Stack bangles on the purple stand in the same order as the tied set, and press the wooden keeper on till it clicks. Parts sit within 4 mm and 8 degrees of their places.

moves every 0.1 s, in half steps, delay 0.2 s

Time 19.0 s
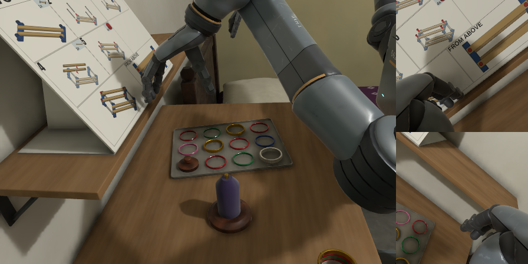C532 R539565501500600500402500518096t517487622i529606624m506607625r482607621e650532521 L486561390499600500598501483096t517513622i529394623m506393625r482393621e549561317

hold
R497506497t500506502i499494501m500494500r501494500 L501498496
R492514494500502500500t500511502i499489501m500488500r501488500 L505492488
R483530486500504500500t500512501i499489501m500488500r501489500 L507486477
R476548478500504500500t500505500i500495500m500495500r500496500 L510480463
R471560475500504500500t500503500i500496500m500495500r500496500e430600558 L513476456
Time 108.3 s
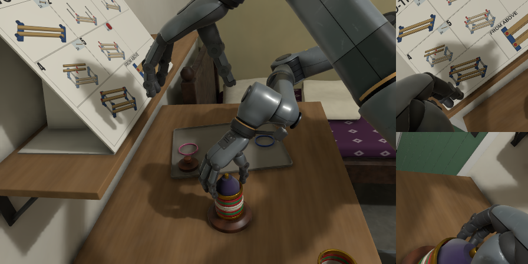C532 R505628391500600500407500463067t516504623i527587624m506587625r484582621e565595482 L493546364499600500598501483096t517513622i529394623m506393625r482393621e561556303

R501472502t500495500i501506500m500505500r499507500
R499452504t501497500r499510500e490474503
R496438508500502500500t501499500i500503500
R486440528500504500500
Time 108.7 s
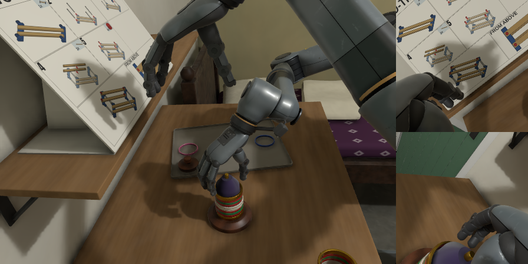C532 R505624391500600500407500463076t516500623i528592625m506592625r484588621e564592482 L493546364499600500598501483096t517513622i529394623m506393625r482393621e561556303

R476454550500504500500r500501500
R464478572500504500500
R457502585500504500500
R454522588500506500500
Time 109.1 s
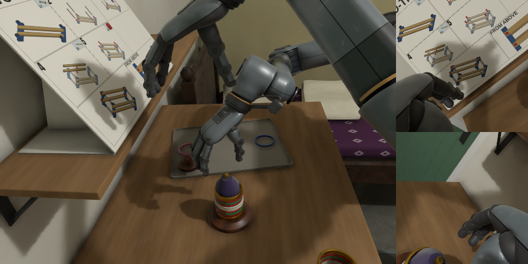C532 R502613397500600500406500465077t517500623i528593625m506593625r483594621e564588485 L494546363499600500598501483096t517513622i529394623m506393625r482393621e561556303

R455534585500506500500
R457542583500504500500e526510542
R460548580500504500500e524510536
R460552580500506500500e522512529
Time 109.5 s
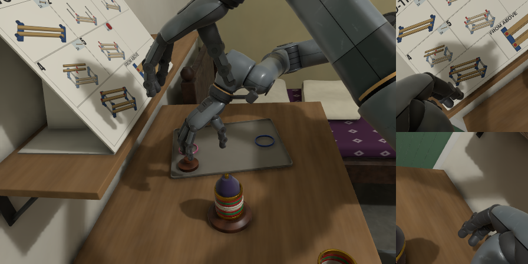C532 R491617418500600500405500469077t517500623i528593625m506593625r483594621e570590497 L493546364499600500598501483096t517513622i529394623m506393625r482393621e561556303

R461552577500506500500
R464550572
R468546565501504502500
R474540552501506502500
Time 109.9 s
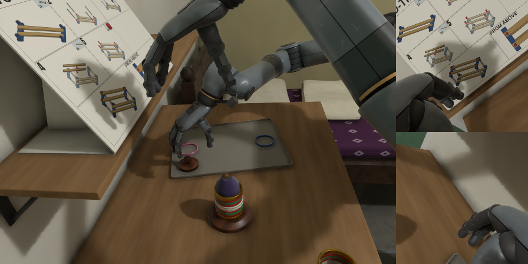C532 R483628435500600500404500472077t517500623i528593625m506593625r483594621e574593502 L493546364499600500598501483096t517513622i529394623m506393625r482393621e561556303

R481534540500506500500
R489524524
R493514513500502500500
hold
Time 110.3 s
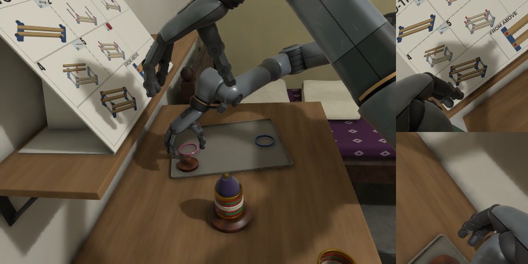C532 R478637446500600500403500476077t517500623i528593625m506593625r483594621e576595503 L493546364499600500598501483096t517513622i529394623m506393625r482393621e561556303

hold
R500500500
R500500500
Rt500504500i500496500m500497500r500497500
R500502500t500510500i499491500m500492500r501492500
R502508499t500513500i499487500m500488500r501488500
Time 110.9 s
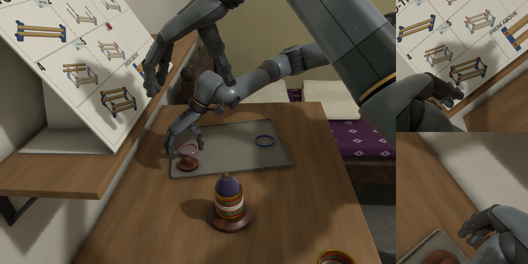C532 R477638447500600500403500476077t517500623i528593625m506593625r483594621e576595503 L493546364499600500598501483096t517513622i529394623m506393625r482393621e561556303

R503516501t500513500i499488500m500488500r501488500
R503520501t500512500i499488500m500488500r501488500
R500522500t500501500i500499500m500499500r501494500
R500520500t500504500i500497500m500499500r500495500
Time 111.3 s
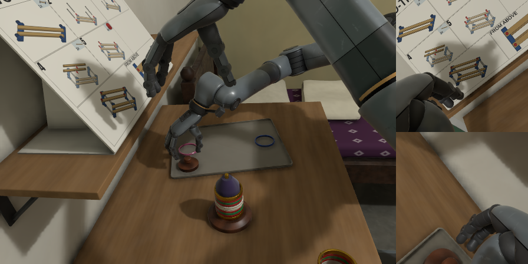C532 R478641447500600500403500476049t517514623i526579625m506580625r484580621e577597503 L493546364499600500598501483096t517513622i529394623m506393625r482393621e561556303

R500516500t500501500i500497500m500497500
R500512500t500504500m500495500
R500508500t500502500i500499500m500499500
Rt500506499i500497499m500499499
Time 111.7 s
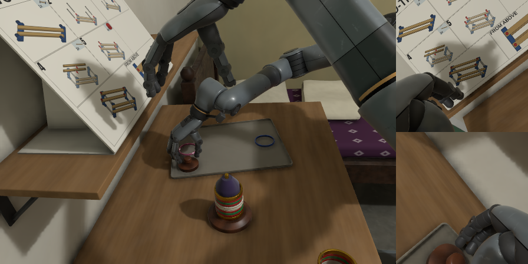C532 R477645447500600500403500476040t517518623i526574625m506575625r485574621e577598502 L493546364499600500598501483096t517513622i529394623m506393625r482393621e561556303

R502502499t500501500i500499500m500499500
Rt500503500i500498500m500498500
Rt500499500i500501500m500499500
Rt500499500i500501500
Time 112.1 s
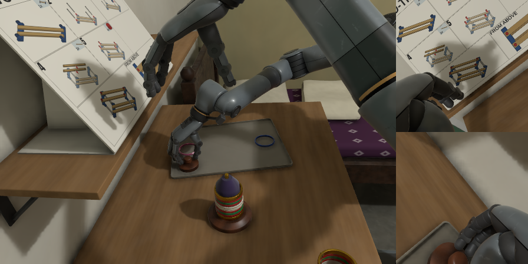C532 R478646447500600500403500476035t517522623i526572624m506574624r485573621e577599502 L493546364499600500598501483096t517513622i529394623m506393625r482393621e561556303

Rt500501500i500498500m500497500r500497500
Rt500508500i499492500m500492500r501491500
Rt500511500i499489500m500489500r501488500
Rt500505500i500496500m500496500r500494500
Rt501506498i500498499m500499499r500496500
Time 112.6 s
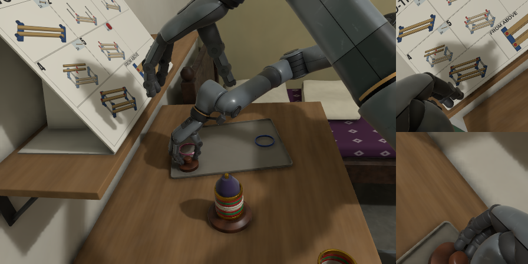C532 R478646447500600500403500476025t517526623i525567624m506568624r486568621e577599502 L493546364499600500598501483096t517513622i529394623m506393625r482393621e561556303

Rt502517494i499492497m500498498
Rt503527489i499485494m500493497
Rt503526490i499484494
R500498500i499482494m500491497r500499500
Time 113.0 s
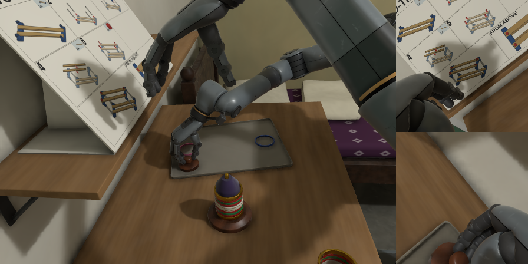C532 R478646447500600500403500476017t517532622i525565624m506565624r486562621e577599502 L493546364499600500598501483096t517513622i529394623m506393625r482393621e561556303

R500490500t505525490m500490497r500498500
R500476500
R500456500
R502438499
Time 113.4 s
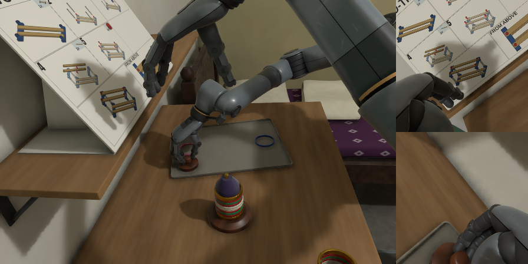C532 R478644447500600500403500476016t515533622i525564624m506564624r486560621e577598503 L493546364499600500598501483096t517513622i529394623m506393625r482393621e561556303

R505420490e490464507
R513414475500498500500e487460504
R525422452502496499500
R537440430502496499500
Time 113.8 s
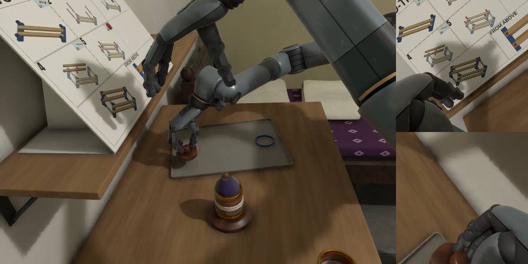C532 R478630446500600500403500476015t516533622i525564624m506564624r486560621e575591504 L493546364499600500598501482096t517513622i529394623m506393625r482393621e561556303

R541452418500494500500
R543456415500494500500
R545458415500494500500
R546462414500494500500
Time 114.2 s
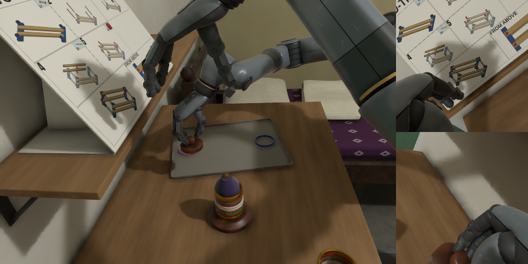C532 R485618433500600500404500473015t516533622i525564624m506564624r486560621e572589501 L493546364499600500598501483096t517513622i529394623m506393625r482393621e561556303

R546470412499494498500
R545478410499494498500e476488457
R543484415500494500500e478488457
R541492422500496500500e482496457
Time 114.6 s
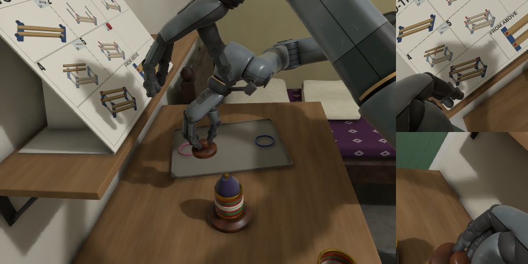C532 R496609411500600500405500468015t516533622i525564624m506564624r486560621e566586491 L493546364499600500598501483096t517513622i529394623m506393625r482393621e561556303

R537498436500496500500t506525490i498482494m500490496e486498462
R527500452498494501500
R517502467
R510502480499498498500
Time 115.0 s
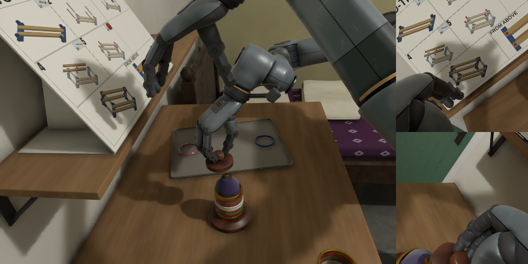C532 R504608395500600501406500465015t516532622i525564624m506564624r486560621e563585483 L493546363499600500598501483096t517513622i529394623m506393625r482393621e561556303

R504500492500498500500
R501500497
hold
hold
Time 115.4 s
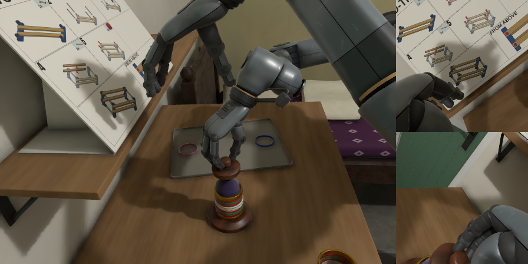C532 R505608391500600500407500463015t517532622i525564625m506564624r486560621e562585481 L493546364499600500598501483096t517513622i529394623m506393625r482393621e561556303

R502502499
R502508499
R502514499
R504518499
R502518499
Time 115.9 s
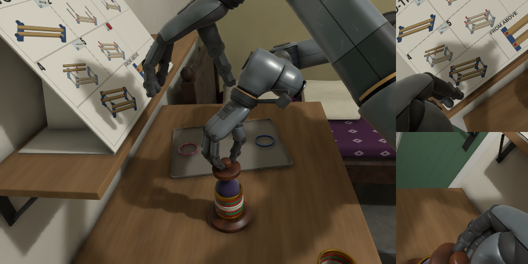C532 R506610391500600500407500463015t517532622i525564625m506564624r486560621e562586482 L493546364499600500598501483096t517513622i529394623m506393625r482393621e561556303

R500516500
R500514500
R502506499
hold
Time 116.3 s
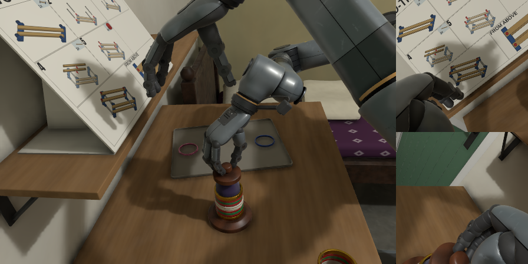C532 R506613391499600500407499463015t517532622i525564625m506564624r486560621e563588482 L493546364499600500598501483096t517513622i529394623m506393625r482393621e561556303

hold
R502504499
R502508499
R502514499
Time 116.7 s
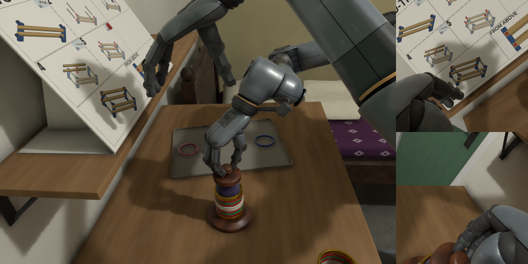C532 R506614391499600500407499463015t517532622i525564624m506564624r486560621e563588482 L493546364499600500598501483096t517513622i529394623m506393625r482393621e561556303

R502520499
R500524500501500497500
R500530500
R500534500t504527489i499483494m500492497
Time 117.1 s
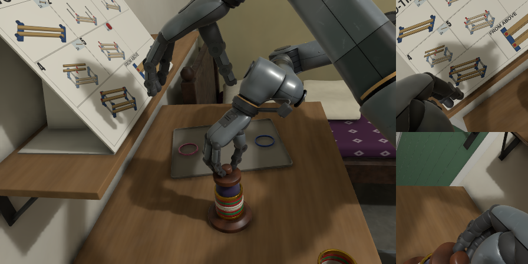C532 R506614391498600499407498463015t517532622i525564624m506564624r486560621e563589482 L494546364499600500598501482096t517513622i529394623m506393625r482393621e561556303

R502536499
R502538499
R500540500
R500542500
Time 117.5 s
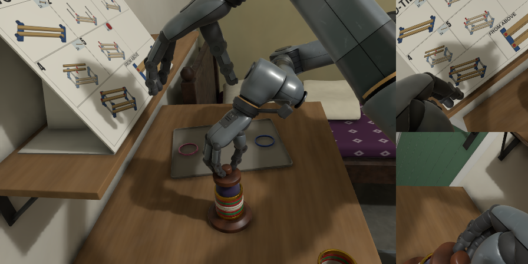C532 R506614391497600499407497463015t516533622i525564624m506564624r486560621e563589482 L494546364499600500598501482096t517513622i529394623m506393625r482393621e561556303

hold
R500542500
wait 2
R500536500
R500528500
R500518500
R500512500
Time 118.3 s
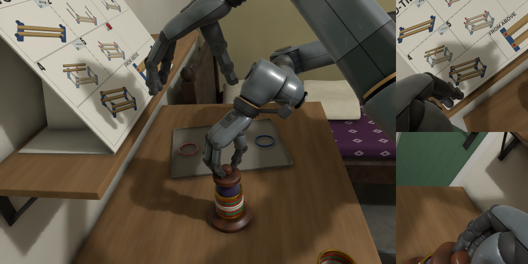C532 R506614391498600499407498463015t516533622i525565624m506564623r486560621e563589482 L494546364499600500598501483096t517513622i529394623m506393625r482393621e561556303

R500510500
R500506500
R500504500
hold
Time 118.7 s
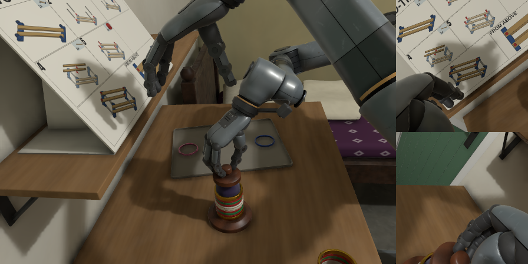C532 R506614391499600500407499463016t516533622i525565624m506565624r486560621e563589482 L494546364499600500598501483096t517513622i529394623m506393625r482393621e561556303

R502502499
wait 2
R500498500
R500496500
R500494500
hold
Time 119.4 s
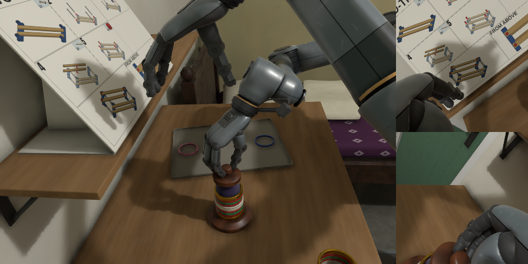C532 R506614391500600500407500463016t516533622i525565624m506564624r486560621e563588482 L493546364499600500598501483096t517513622i529394623m506393625r482393621e561556303

hold
R502498499t503519493i499488496m500494498
Rt501506498i500496499m500498499
Rt500499500i500501500m500501500r500501500
Rt500499500i500501500m500501500r500502500
R502492499t500498500i500502500m500502500r500503500
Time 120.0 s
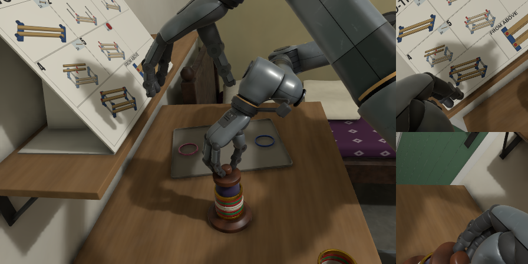C532 R506614391500600500407500463017t516532622i525566625m506565624r486560621e563588482 L493546364499600500598501483096t517513622i529394623m506393625r482393621e561556303

R502482499t500498500i500502500m500502500r500503500
R500468500t500493500i501506500m500506500r499508500
R501454502t501487501i501511500m500511500r499511500
R506438505t501483501i501515500m500515500r499514500
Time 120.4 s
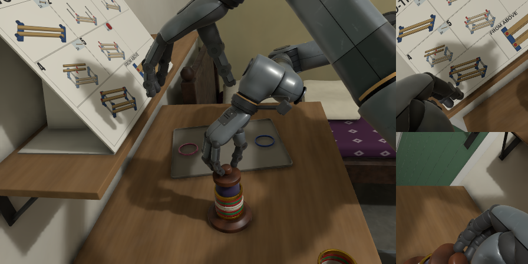C532 R506612391500600500407500463022t516530622i525568625m506568624r486562621e563588481 L493546364499600500598501483096t517513622i529394623m506393625r482393621e561556303

R513426508t501484501i501513500m500514500r498517500
R529428518m500508500
R544438526
R545456530
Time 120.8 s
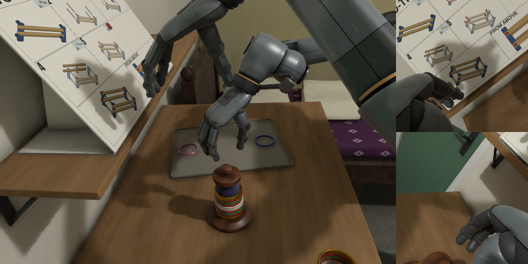C532 R508597392500600500407500463057t517511624i527584625m506585624r484582621e561581482 L493546364499600500598501483096t517513622i529394623m506393625r482393621e561556303

R539472525
R529484518e503488518
R518490509e502488512
R508496504e501496504
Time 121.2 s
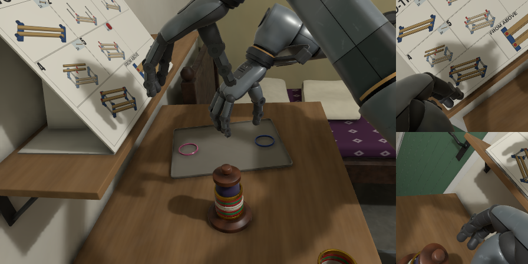C532 R517588397499600500407499463062t517508624i527586625m506586624r484586621e563579487 L494546364499600500598501483096t517513622i529394623m506393625r482393621e561556303

Re499498498
hold
R500500500
hold
